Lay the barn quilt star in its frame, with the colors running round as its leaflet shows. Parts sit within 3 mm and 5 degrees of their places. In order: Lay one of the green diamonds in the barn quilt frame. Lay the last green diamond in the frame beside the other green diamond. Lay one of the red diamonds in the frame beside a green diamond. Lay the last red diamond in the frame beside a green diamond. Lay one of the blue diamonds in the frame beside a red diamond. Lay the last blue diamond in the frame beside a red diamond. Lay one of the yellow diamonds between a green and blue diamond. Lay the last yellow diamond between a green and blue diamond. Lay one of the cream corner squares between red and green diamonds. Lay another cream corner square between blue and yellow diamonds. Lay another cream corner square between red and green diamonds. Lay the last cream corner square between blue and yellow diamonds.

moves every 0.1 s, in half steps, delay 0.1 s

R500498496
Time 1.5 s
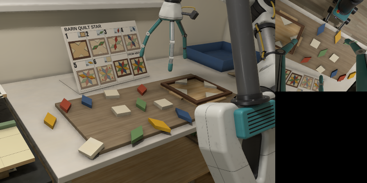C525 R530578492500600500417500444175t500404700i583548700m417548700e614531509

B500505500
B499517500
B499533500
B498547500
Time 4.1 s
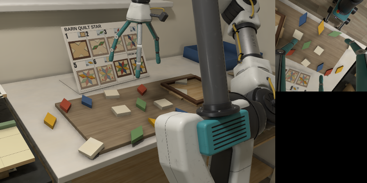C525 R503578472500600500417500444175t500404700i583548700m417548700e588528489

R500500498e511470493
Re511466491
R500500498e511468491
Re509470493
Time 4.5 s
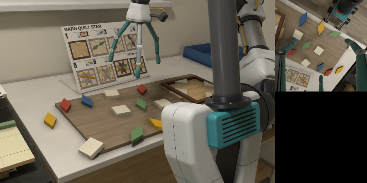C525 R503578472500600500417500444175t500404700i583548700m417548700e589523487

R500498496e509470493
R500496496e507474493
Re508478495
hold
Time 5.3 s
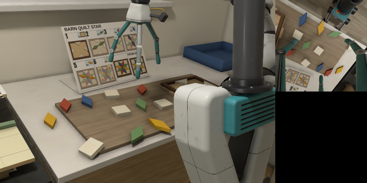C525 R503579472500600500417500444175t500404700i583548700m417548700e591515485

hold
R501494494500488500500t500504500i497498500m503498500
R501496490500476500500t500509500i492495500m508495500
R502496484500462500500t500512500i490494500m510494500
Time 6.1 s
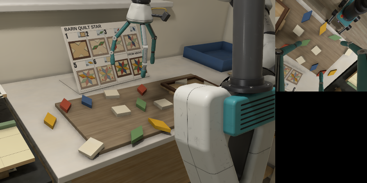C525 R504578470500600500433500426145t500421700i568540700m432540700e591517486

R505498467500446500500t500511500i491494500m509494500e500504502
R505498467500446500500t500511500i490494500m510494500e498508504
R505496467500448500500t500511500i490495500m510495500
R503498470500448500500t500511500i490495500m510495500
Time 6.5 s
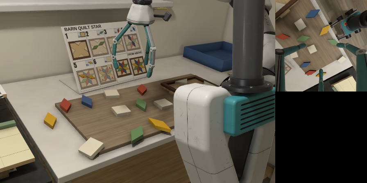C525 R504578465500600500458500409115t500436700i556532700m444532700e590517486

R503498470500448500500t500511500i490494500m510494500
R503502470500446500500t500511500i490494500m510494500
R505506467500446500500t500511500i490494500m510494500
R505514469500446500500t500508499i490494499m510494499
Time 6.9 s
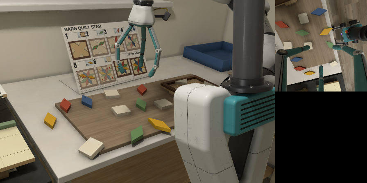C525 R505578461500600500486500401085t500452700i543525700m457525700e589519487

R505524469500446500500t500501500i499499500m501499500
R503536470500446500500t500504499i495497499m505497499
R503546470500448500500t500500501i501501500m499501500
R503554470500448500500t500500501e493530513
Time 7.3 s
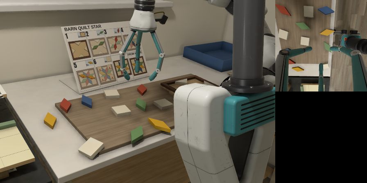C525 R506582456500600500516500401069t500459699i536520699m464520699e588522488

R505562471500448500500t500498500
R503568474500446500500
R503574472500446500500
R503576474500446500500
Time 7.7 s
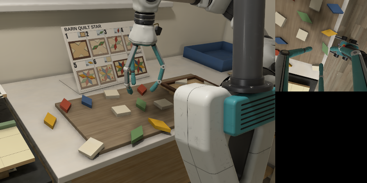C525 R507592452500600500544500410070t500458699i536521699m464521699e586526491

R503576472500448500500
R505576473500448500500
R503574474500448500500
R503570472500446500500e489538511
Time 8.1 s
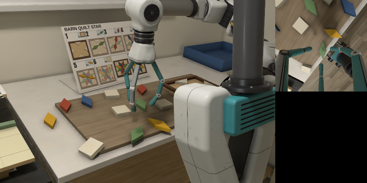C525 R507604448500600500568500427070t500458699i536521699m464521699e584534493

R503564472500446500500
R503558474500446500500
R504550478500448500500
R502540484500458500500
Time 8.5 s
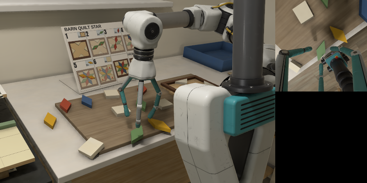C525 R508615444500600500587500450070t500458699i536521699m464521699e581539494

R501528490500470502500
R501516494500482500500
hold
R500502498
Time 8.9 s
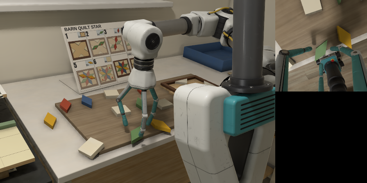C525 R508621442500600500595500468070t500458699i536521699m464521699e579543495

hold
hold
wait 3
R497496494
hold
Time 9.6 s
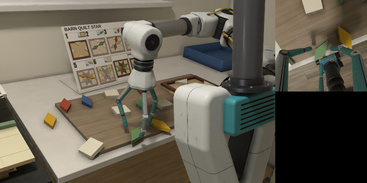C525 R508621443500600500595500470070t500458699i536521699m464521699e579543495

hold
hold
hold
R500514500502500502500t500505500i496498500m504498500
R500528504
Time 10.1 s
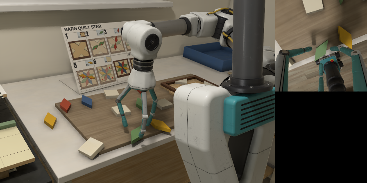C525 R508621442500600500595500470070t500458699i536521699m464521699e579543495

R500532504t500505500i496497500m504497500
R500526502t500505500i496497500m504497500
Rt500505500i496498500m504498500
R500504496500502500500t500505500i496498500m504498500
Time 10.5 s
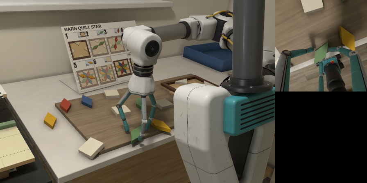C525 R508626443500600501595501470056t500466699i530517699m470517699e579546496

R500500498t500505500i496498500m504498500
Rt500505500i496498500m504498500
Rt500505500i496498500m504498500
Rt500499500i496497500m500499500
Rt500502499i497497499m503497499
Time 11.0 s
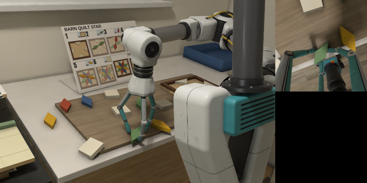C525 R508626443500600500595501469046t500472700i526515700m474516700e579546496

Rt500503499i498498499
R500488498t500505499
R504472502t500504500
R511456515502502500500
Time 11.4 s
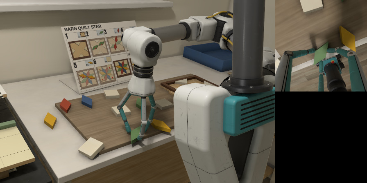C525 R508626443500600500595501469045t500471699i525515699m475515699e579546496

R525448534502504502500i498497500
R544450558504506502500
R562462582504506502500e618496499
R574474599504506502500e634504493
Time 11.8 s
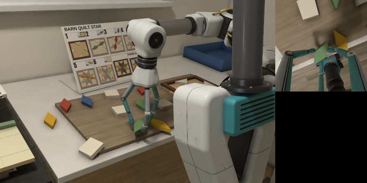C525 R511619448499600501594502467045t500472700i525515700m475515699e586543496

R581486609504508502500
R583494615504508504500
R583496617506508503500
R586498618506508501500
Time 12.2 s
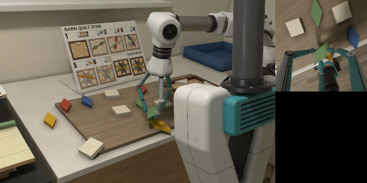C525 R523616465497600503593504464045t500472700i525515700m475515699e608545495

R585498616506508501500e621526462
R585498616506508501500
R585496616506508501500
R585496616506508503500
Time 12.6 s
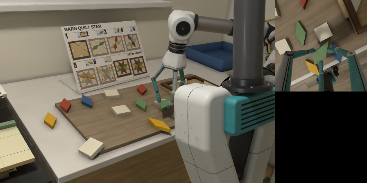C525 R537617485496600506591506460045t500472700i525515700m475515699e628549489

R586496618506508503500
R586498618504510504500
R586498618504510502500
R583500617504508502500e551514467
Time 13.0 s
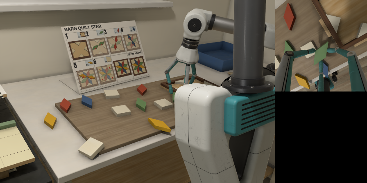C525 R550616504494599509589509456045t500472700i525515700m475515699e642554483

R581500613506508503500e543512470
R574502603506508503500e536510474
R565506586506508503500e528512479
R548510564506508501500
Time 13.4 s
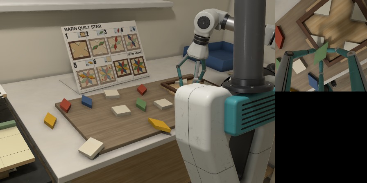C525 R563617523492599511587512452045t500472700i525515700m475515699e649556478

R532512541504506502500
R516508521504504502500
R507504507
hold
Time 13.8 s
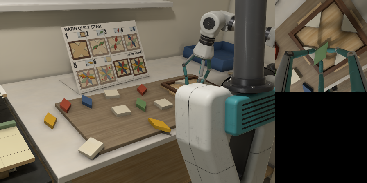C525 R569619532492599513585514449045t500472700i525515700m475515699e651557476

R500498498
hold
hold
R500508496
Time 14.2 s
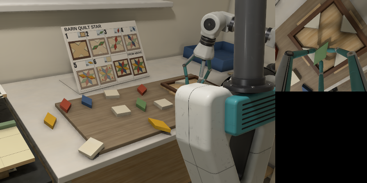C525 R570619533491599514585515449045t500472700i525515700m475515699e651557476

R502516496500500502500
R502522496
R502518498
R498512498
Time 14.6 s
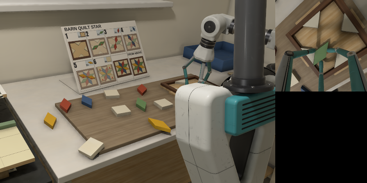C525 R570622533491599514585515449045t500472700i525515700m475515699e652558476

R496506498
hold
hold
hold
R500498496t500503499i499498499m501498500
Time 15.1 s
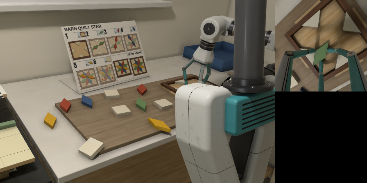C525 R570623533490599514585515449045t500472700i525515700m475515699e652559476

R500500496t500501500i500499500m500499500
Rt500499500i501500500m499500500
Rt500498500i501501500m499501500
Rt500498500i502501500m498501500
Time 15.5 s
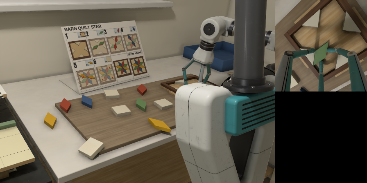C525 R570624533490599514585515449047t500470700i526515700m474515699e652559476

R498494498t500498500i503501500m498501500
R496480496500498500500t500494500i505503500m494503500
R489466491500496498500t500489500i509505500m491505500
R472454483498486496500i507504500m493504500
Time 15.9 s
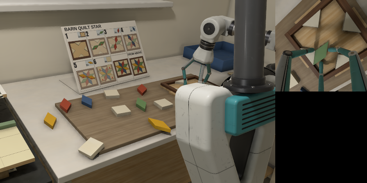C525 R569623533490599514585515449054t500467700i529517700m471517699e652559476

R451452471497478494500t500496500
R426460457497468492500
R406472445497464492500e442474540
R391482436497460492500
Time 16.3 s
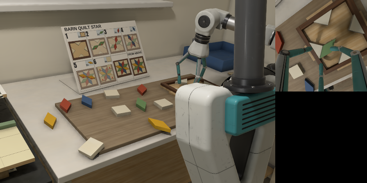C525 R562616528492599511591512460070t500459700i536521700m464521699e647556479

R385490433497460492500
R383494431495460492500
R383496429495460492500
R383496431495460492500
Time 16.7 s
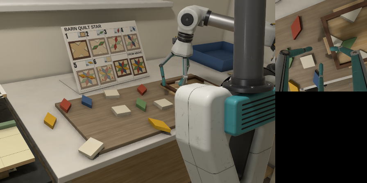C525 R544615517494600508598507481070t500459700i536521700m464521699e635552486

R383498431495460492500e395482538
R385502431493458495500
R389508434493458495500
R404518443494458497500
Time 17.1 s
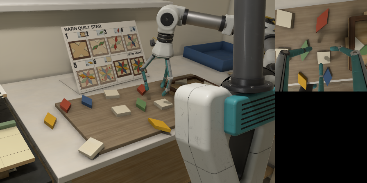C525 R526615506498600504600502503070t500459700i536521700m464521699e618549493

R421526453494462497500
R447530467496468496500
R468528479498476498500
R485520487
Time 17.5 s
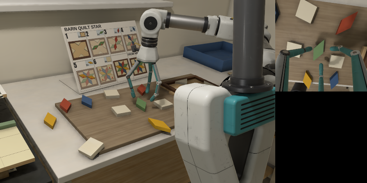C525 R513619499500600500597500523070t500459700i536521700m464521699e604549496

hold
hold
hold
hold
R498512498t500503500i497499500m502499500
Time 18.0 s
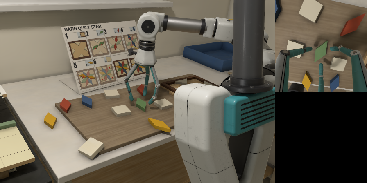C525 R512622498500600500596500528070t500459700i536521700m464521699e602551497

R498524498t500505500i496497500m504497500
R498528498t500506500i496497500
R500522498t500506500i496497500m504498500
R500512496t500506500i495498500m504498500
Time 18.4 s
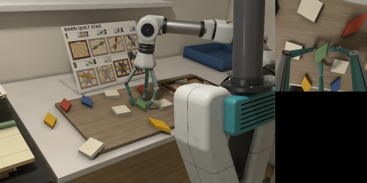C525 R512625499500600500596500527060t500464700i532518700m468518699e601552497

Rt500506500i495498500m504498500
Rt500506500i495498500m504498500
R500498498t500506500i495497500m504498500
Rt500506500i495497500m504498500
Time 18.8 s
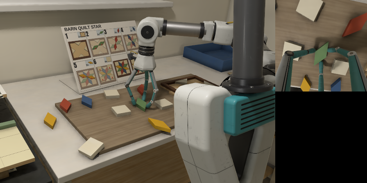C525 R512627498500600500596500527047t500472700i526516700m473516700e601553497

Rt500502499i498498499m501499500
Rt500504498i496497498m503497499
hold
R502488500
R504472502500502498500e504486498
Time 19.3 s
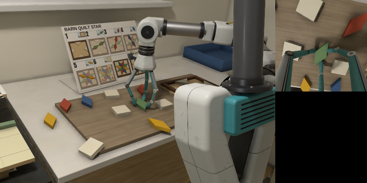C525 R512627499500600500596500527045t500473699i525515699m473516700e602553497

R515454511500506498500
R532446523500514496500
R554450541500522496500
R574462559499528494500
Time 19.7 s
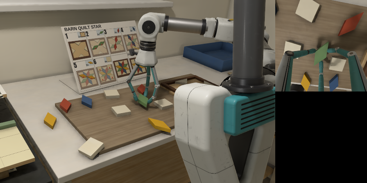C525 R514621500501600500597499525045t500473699i525515699m473516700e603550496

R589476574499530494500
R600486581499532494500
R605492584501532494500e567504484
R607496584501532492500e563500482
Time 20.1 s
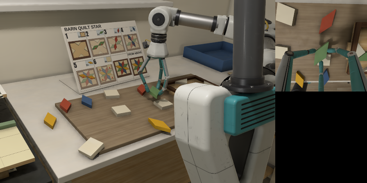C525 R527617511503600499600497509045t500473699i525515699m473516700e612550494

R605496584501532492500
R605498584501532492500
R605496584503532492500
R607498584503532492500i497496500m504498499
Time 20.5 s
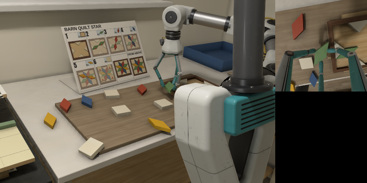C525 R542617524506600499600494494045t500473699i525515699m473516700e622550492

R607498584503532492500
R607498584503532492500
R604498582505532493500
R602500581505532493500i496497499m502497499
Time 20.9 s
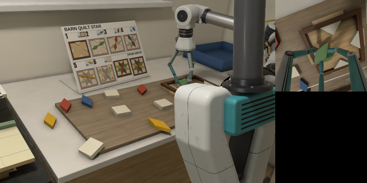C525 R561617540510599498596490474045t500473699i526515700m474516699e627551490

R593502573505532491500e504500498
R580506563505532491500e498498500
R559508547505528491500
R537510529503522494500
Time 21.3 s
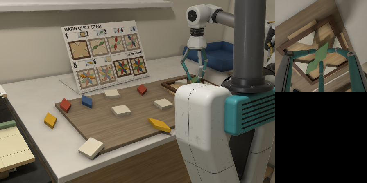C525 R577617552513599498589487457045t500473699i525515700m474516699e629551489

R519508514504514496500
hold
hold
hold
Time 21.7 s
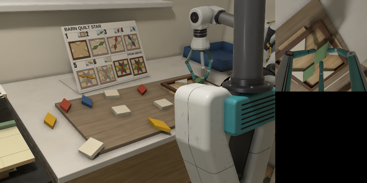C525 R582619556516599498584485448045t500473699i525515700m474516699e629551489

hold
R498506496500502498500
R498516496500504496500
R498520496
R500518498
